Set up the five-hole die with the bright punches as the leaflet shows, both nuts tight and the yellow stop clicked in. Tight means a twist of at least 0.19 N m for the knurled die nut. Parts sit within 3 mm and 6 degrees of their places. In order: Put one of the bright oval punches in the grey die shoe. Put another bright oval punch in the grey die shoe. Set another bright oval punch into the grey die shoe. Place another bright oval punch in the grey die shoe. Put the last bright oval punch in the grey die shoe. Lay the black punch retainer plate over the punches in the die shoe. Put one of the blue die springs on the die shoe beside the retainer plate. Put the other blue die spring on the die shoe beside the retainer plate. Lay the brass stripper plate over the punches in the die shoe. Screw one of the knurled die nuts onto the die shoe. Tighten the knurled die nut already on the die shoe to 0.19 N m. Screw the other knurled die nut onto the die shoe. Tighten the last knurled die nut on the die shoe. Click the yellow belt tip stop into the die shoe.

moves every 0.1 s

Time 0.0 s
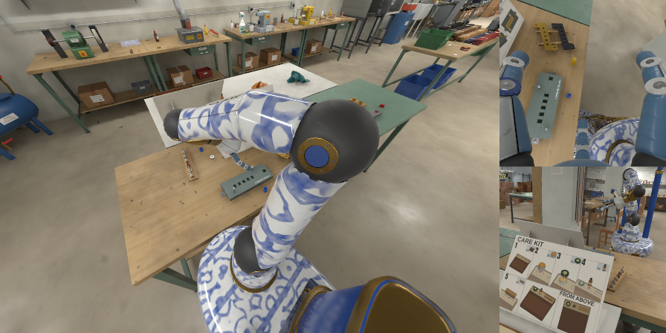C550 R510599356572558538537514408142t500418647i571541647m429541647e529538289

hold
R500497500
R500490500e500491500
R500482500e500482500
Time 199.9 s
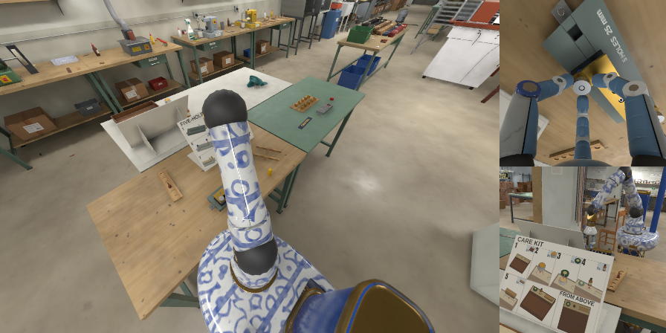C550 R483676385500600500468500405030t500477647i520511646m480511646e492554330

R500500500500498501500
hold
hold
hold
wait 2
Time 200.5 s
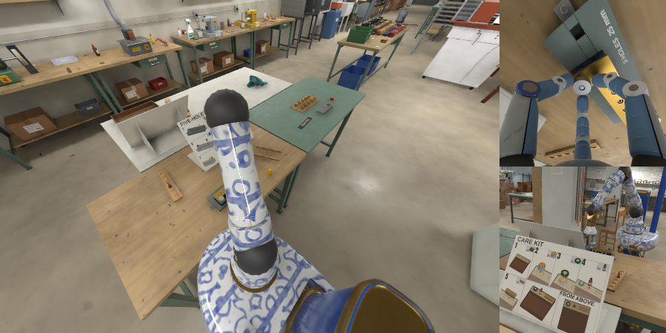C550 R483676385499600500470500405030t500477647i520511646m480511646e493554331

hold
R500501500
hold
R500500500
hold
Rt500505500i496498500m504498500
hold
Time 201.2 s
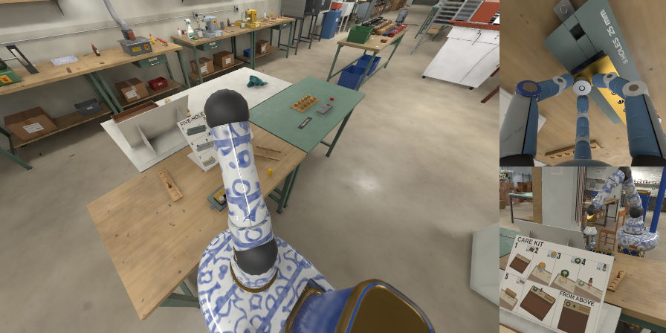C550 R483676385499600500470500405028t500478647i519511646m481511646e493554331

R500499501500501500500t500505500m504498500
Rt500500499i496498500m504498500
Ri501500500m504498500
R501499500500501500500m504498500
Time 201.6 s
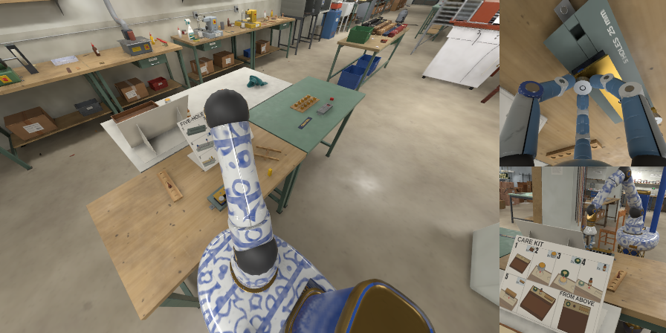C550 R483676386499600500469500405022t500480646i517510647m485509647e493554331

R501499501500513500500t500505499i495497498m504497498
R501500501500534500500t500510497i488493495m510494494e486501497
R500500500500550499500t500511496i486492493m512493492
R500500499500556499500t500511495i485492492m514492491
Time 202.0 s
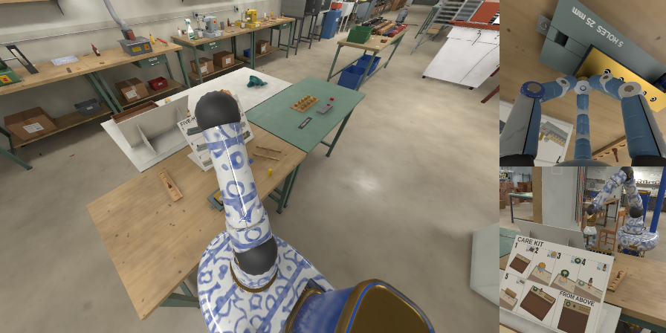C550 R484676386500600500426500433019t500482646i516509646m486508646e488554330

R500500499500557500500t500513494i483491491m515491491
R500500499500558500500t500514493i482491490m517491490
R500500500499558500500t500516492i480489488m519490488
R500500500499558500500e480506496
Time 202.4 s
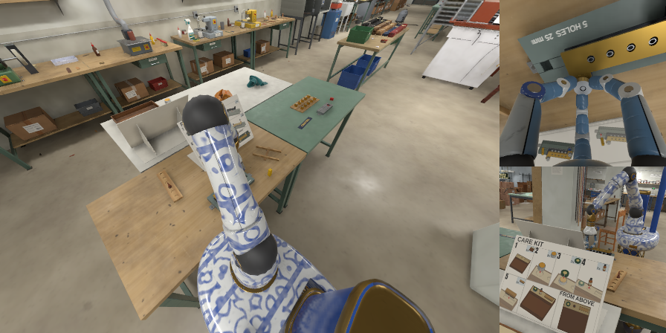C550 R484676386500600500400500510018t500483646i515509646m486507646e481556328

R500499499500558500500
R499499499500558500500m519491489
R499500499500558500500
R499499500500557500500
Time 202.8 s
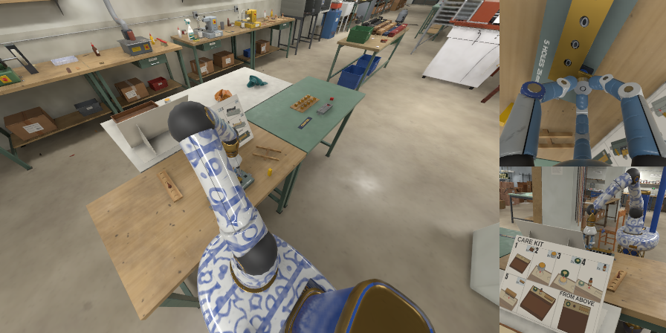C550 R484676385500600500441500580018t500483646i515509646m485507646e474558327

R499499500500557500500e479510495
R499500500500558500500i482488489m520492489
R499500500500558500500
R499499500500558500500
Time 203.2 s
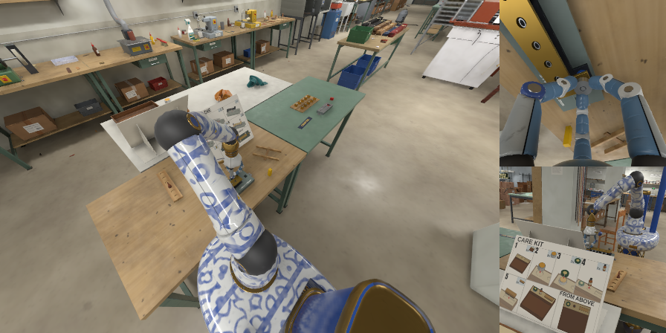C550 R484676385500600500519500598018t500483646i515509646m486507646e465562325

R499499500500558500500e480512496
R499500501500558500500
R499500501500558500500
R499499501500558500500e482515496
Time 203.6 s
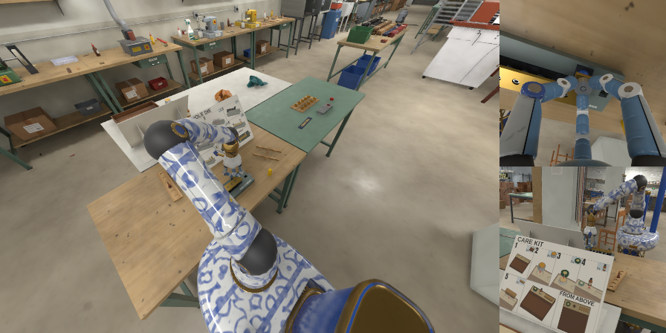C550 R483676385500600500586500551018t500483646i515509646m486508646e458568324

R499499501500557500500
R500500501500557500500
R500500501501558500500e484516497
R500499501500558500500i481488488m521492489
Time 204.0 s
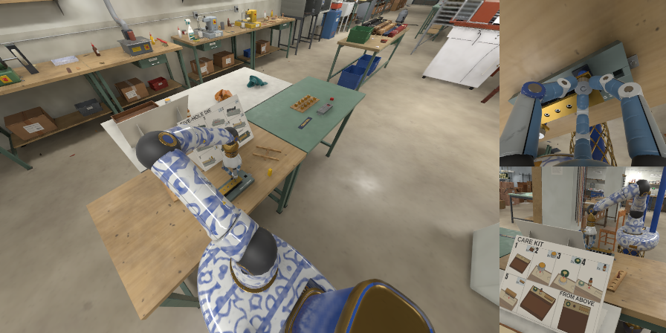C550 R483676385500600500596500471018t500484646i515510646m486508646e451574322

R500499501500558500500
R501500501500558500500e487517498
R501499500500546500500
R501499500500523500500
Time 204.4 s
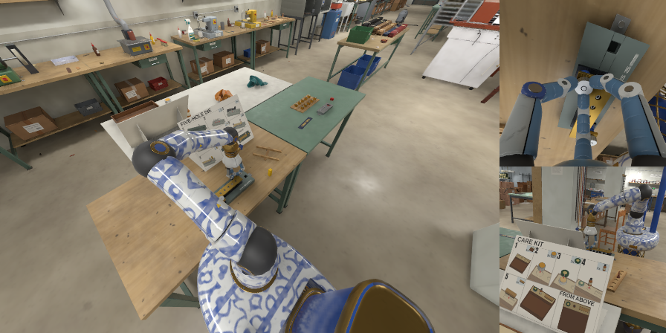C550 R483676385500600500554500416018t500484646i516509646m487509646e446580321

R501500500500507500500
Rt500512494i482490490m516493491
Rt500513493i480489488m518492489
R501499500500499500500t500509495i484491491m513495493
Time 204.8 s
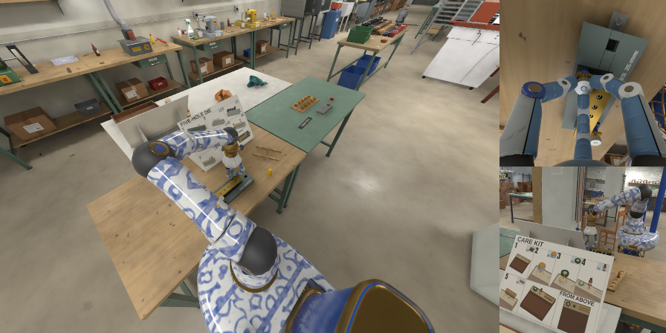C550 R483676385500600500552500415018t500484646i516509646m487509646e446581321

Rt500505498i492495496m507497497
Rt500501500i500499500m501500500
R501499500500499500500t500499500i501500500m500501500
Ri501501500m499501500
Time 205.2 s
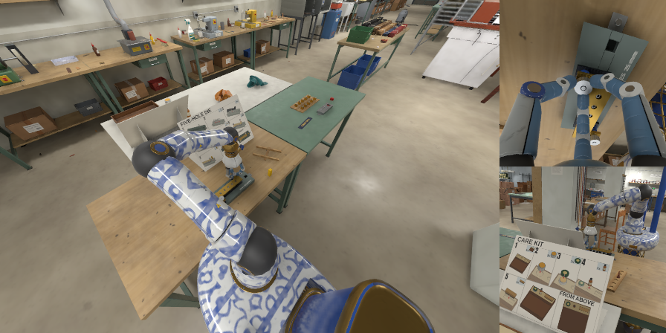C550 R483676385500600500553500415022t500481646i517510647m485510647e446581321

R500500500500487500500t500499499i502501499m499501499
R500500500500466500500t500498499m499501499
R500500500500450500500t500497499i503501500m498502499e509488502
R501500500500444500500t500498500
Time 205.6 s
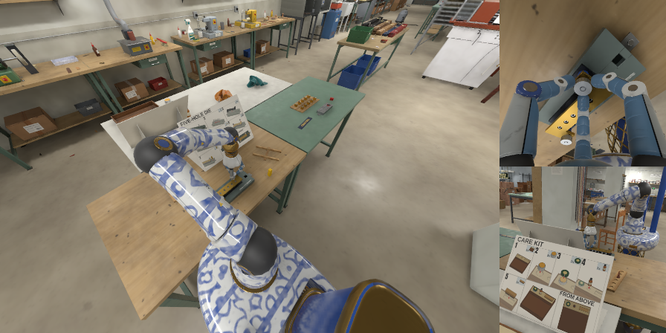C550 R483676385500600500582500443025t500479645i519511646m483511646e448577322

R500500500500442500500m498502500
R500499500500442500500t500499501m498501500
R500499500500442500500e514486501
R500500500500443500500t500499501m498500501
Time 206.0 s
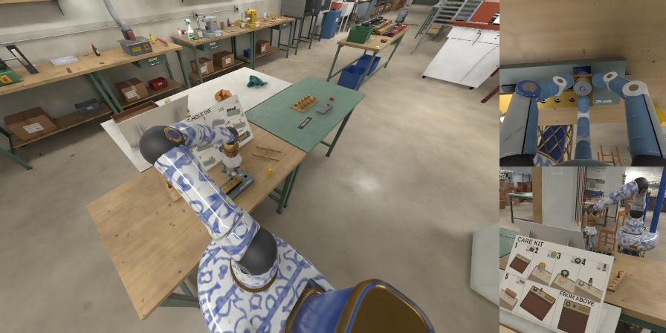C550 R483676385500600500594500533029t500478646i520511646m481512646e454571323

R499500500500443500500
R500499500500442500500t500499500m499499500
R500500499500442500500e516487503
R500500499500442500500
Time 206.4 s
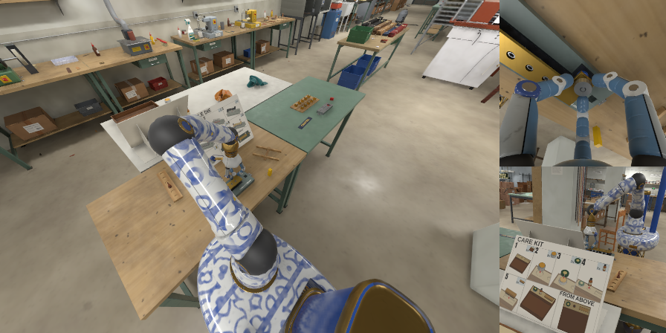C550 R483676385500600500539500592030t500477646i520511646m480511646e461565324

R500500500500443500500
R500499500500443500500
R500499500500443500500e517491503
R500499500500442500500
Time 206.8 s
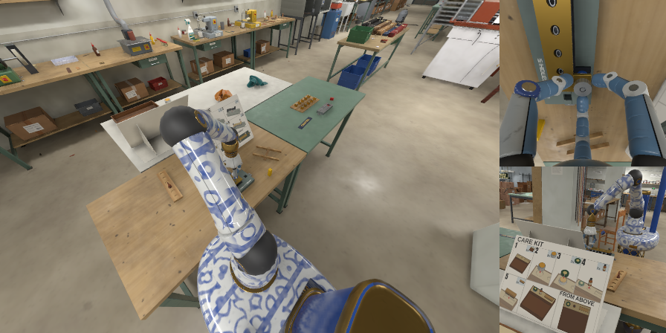C550 R483676385500600500459500591030t500477646i520511646m480511646e469560326

R500500500500442500500
R500500500500442500500
R500500500500443500500
R500499500500443500500e516494504
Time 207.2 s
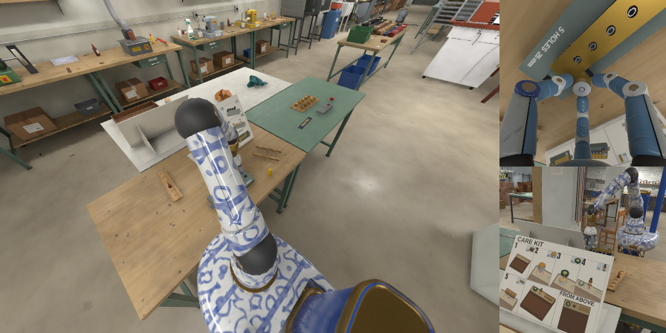C550 R483676385500600500405500531030t500477646i520511646m480511646e477557327

R500499500500442500500
R499500500500442500500
R500500500500443500500
R500500500500443500500
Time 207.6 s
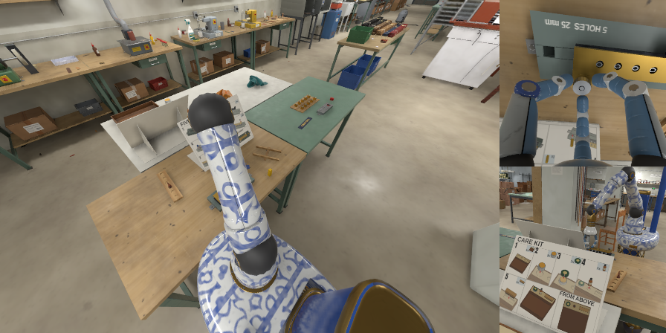C550 R483676385500600500413500451030t500477646i520511646m480511646e485555329

R500500499500455500500e511498502
R500499500500477500500
hold
R500500500
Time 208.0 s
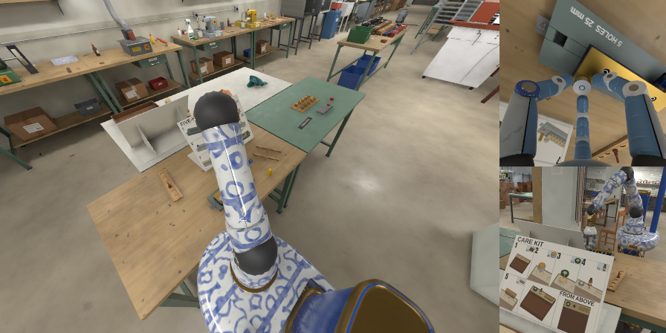C550 R483676385500600500432500426030t500477646i520511646m480511646e487554330

hold
Rt500504500i496498500m504498500
hold
Rt500504500i496498500
R501500501t500504500i496498500m504498500
